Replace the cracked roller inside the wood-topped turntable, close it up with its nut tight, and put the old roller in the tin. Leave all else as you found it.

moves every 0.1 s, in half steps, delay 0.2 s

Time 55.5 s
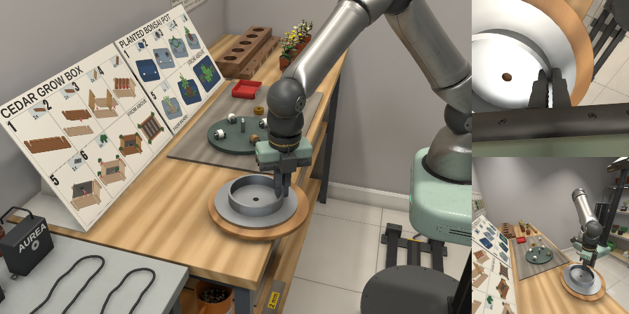C531 R526647456500600500598500518005e588551511

R500496500499500503500
hold
hold
R500500500500500500521
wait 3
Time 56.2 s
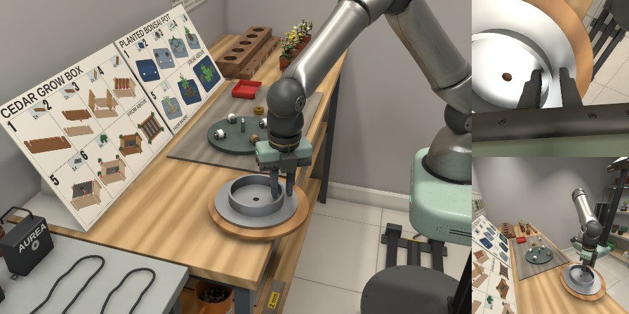C531 R526647456500600500598500518026e588551511

R500496500
R500488500
R498472501
R498450505
R492440523502500499514
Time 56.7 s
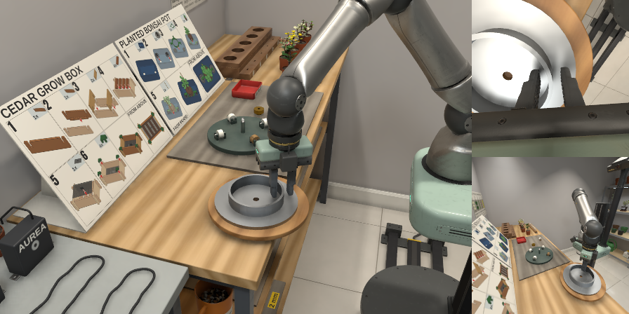C531 R526645456500600500598500518026e589550511

R484454559
R473476590
R468490605
R467494605
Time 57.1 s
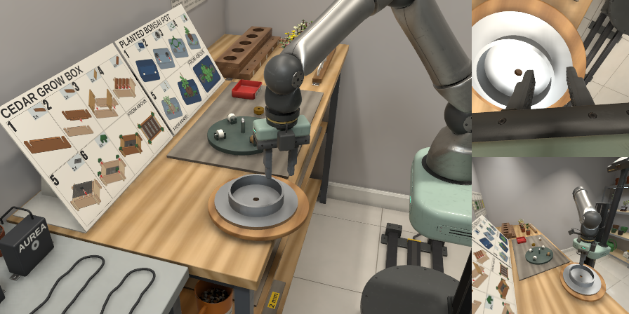C531 R523634465500600500598500518040e594547516

R466496608
R466496608
R466496608
R470496602500500500500
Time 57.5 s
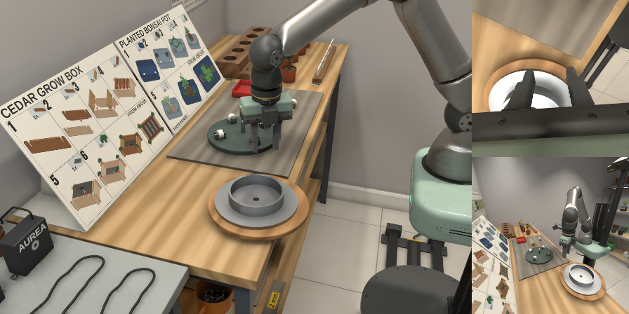C531 R516633488500600500598500518040e595547525

R472498592
R477498575
R485498547
R491498525
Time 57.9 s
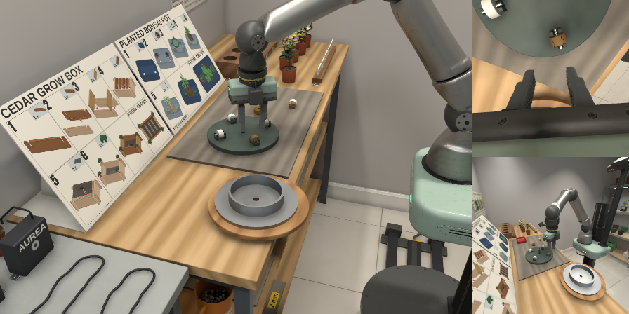C531 R510632510500600500598500518040e595550533

R496500510
hold
hold
R506506499500492500500
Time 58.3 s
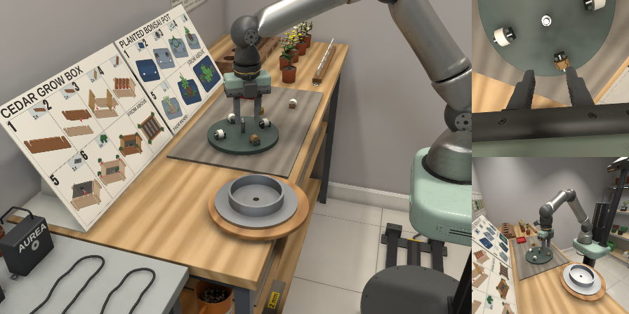C531 R509632515500600500598500518040e594550534

R513516499500480500500
R520530496500470500500e508502518
R524542494500464500500
R518546497500474500500
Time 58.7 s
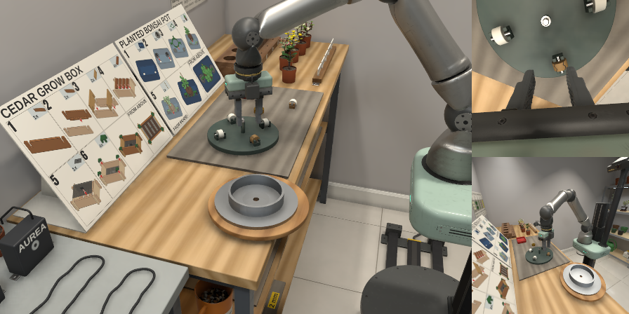C531 R511635515500600500596500528040e595551536

R508542499500488500500
R502536499
R500528500
R500514500
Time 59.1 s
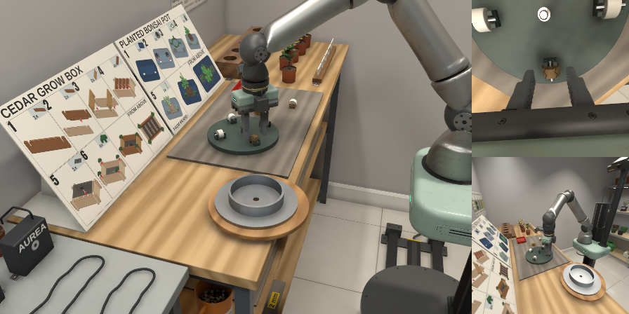C531 R514644514500600500590500543040e594552538

R500504500498500501478
hold
R500500500500500500500
hold
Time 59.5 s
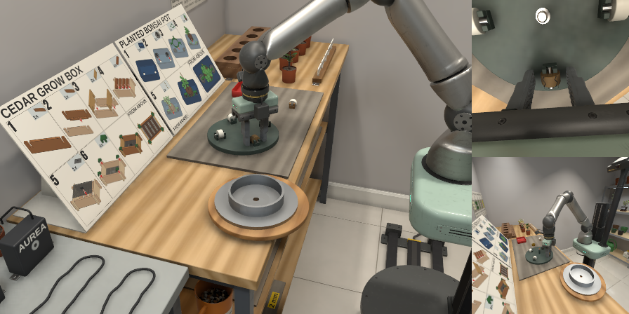C531 R514647514500600500590500543023e594553538

hold
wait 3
R501500502
hold
hold
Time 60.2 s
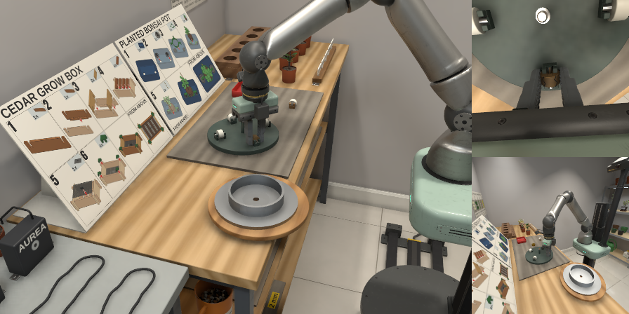C531 R514647514500600500590500543023e594553538

hold
R500486500
R500470500
R498452501
R499442509
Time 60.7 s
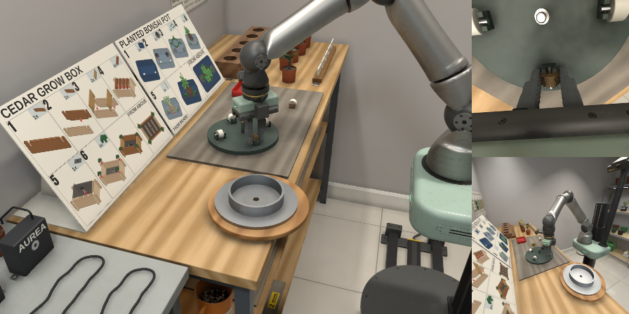C531 R514645514500600500590500543023e595552538

R499448538500508500500
R496460571500518500500
R495480600499526498500
R495494615500530500500
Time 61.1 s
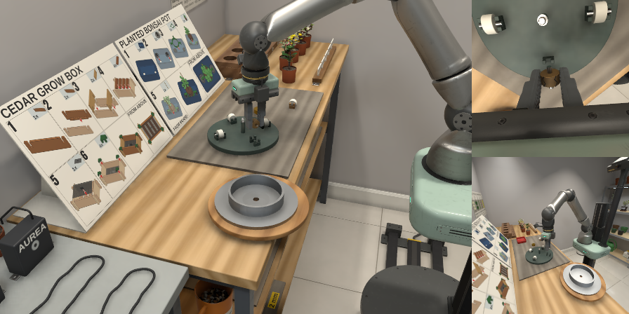C531 R513634520500600500592500539023e599549539

R494500624500530500500
R496500623500530500500
R495502622502530499500
R493502622502530499500
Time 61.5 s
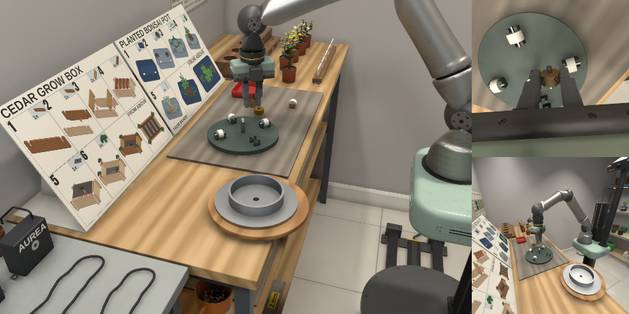C531 R513632546500600499598500518023e601552546

R493504622500530500500
R493508622501530502500
R494510620503530501500
R494512618502530499500e480552545
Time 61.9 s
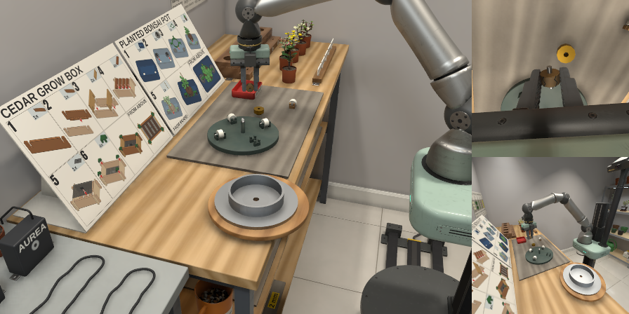C531 R512633573500600499600500495023e598559555

R495512611500528500500
R495512596500524500500
R496506567500516500500
R498506540502510499500
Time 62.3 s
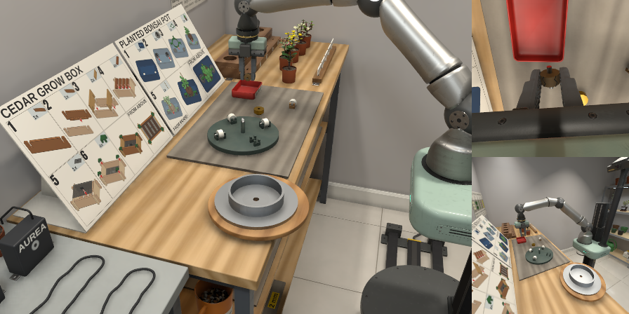C531 R511635598500600499596500473023e594570563

R499502518
R500500504
hold
hold
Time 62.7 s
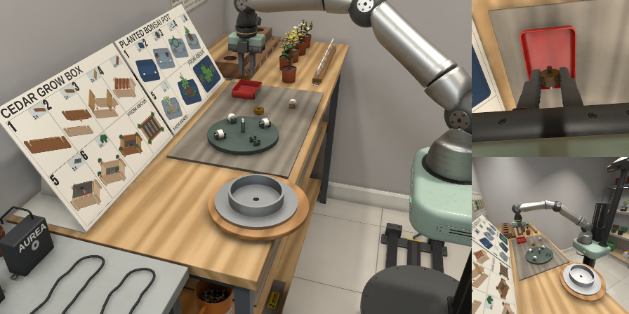C531 R511636605500600500594500467023e592574565

R500508500
R499518498
R501536497
R501546497
